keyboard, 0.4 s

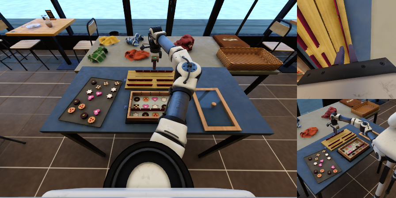R 43 464 667, 1 100 -1, 1 1 100, 15. Base. Head 0 52. Camera 510, 0 78 62, 100 0 0

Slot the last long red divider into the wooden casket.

> a2 f29 s1
